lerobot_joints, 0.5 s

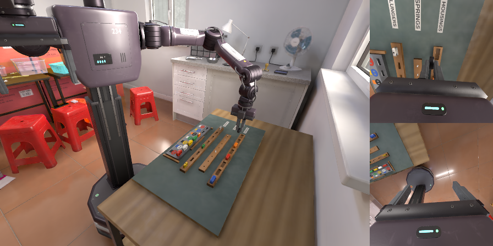R joints -9 138 37 123 -74 49 151, 373 -238 421, 0 0 -100, 0 -100 0, 110. L joints 91 64 -118 75 -64 7 27, 482 478 78, 0 0 -100, 97 26 0, 11. Torso joints 730. Base. Camera 841 -242 536, -64 58 -50, 66 75 3
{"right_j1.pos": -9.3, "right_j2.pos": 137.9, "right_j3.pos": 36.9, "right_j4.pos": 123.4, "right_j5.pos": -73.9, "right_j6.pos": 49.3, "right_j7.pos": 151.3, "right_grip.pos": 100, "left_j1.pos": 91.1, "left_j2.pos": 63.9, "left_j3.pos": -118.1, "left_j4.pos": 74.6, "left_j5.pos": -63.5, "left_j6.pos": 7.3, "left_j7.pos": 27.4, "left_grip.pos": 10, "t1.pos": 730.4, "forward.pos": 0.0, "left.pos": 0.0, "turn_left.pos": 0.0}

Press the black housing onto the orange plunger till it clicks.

{"right_j1.pos": -9.4, "right_j2.pos": 137.9, "right_j3.pos": 36.9, "right_j4.pos": 123.3, "right_j5.pos": -73.8, "right_j6.pos": 49.3, "right_j7.pos": 151.2, "right_grip.pos": 100, "left_j1.pos": 90.7, "left_j2.pos": 72.2, "left_j3.pos": -115.4, "left_j4.pos": 98.7, "left_j5.pos": -65.2, "left_j6.pos": -3.5, "left_j7.pos": 40.7, "left_grip.pos": 0, "t1.pos": 730.4, "forward.pos": -0.2, "left.pos": 0.0, "turn_left.pos": 0.0}
